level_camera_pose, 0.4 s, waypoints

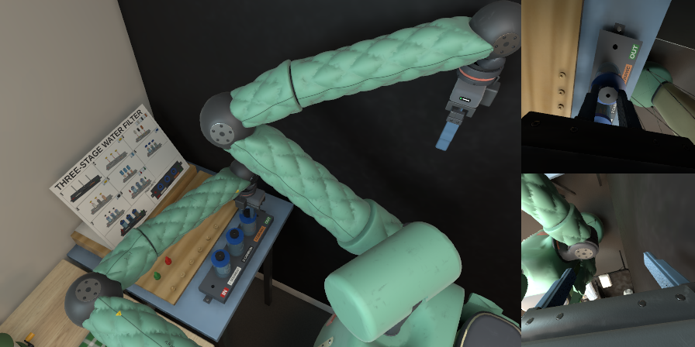R 377 537 569, 0 100 0, 51 0 86, 110. L -63 1043 704, 0 100 0, 90 0 -45, 29. Base. Camera 2059, -1 77 64, 100 2 0
R594634392500600500551500586110 L484761426500600500590500455029 B500500500

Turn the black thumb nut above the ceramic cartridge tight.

L484761426500600500590500456039
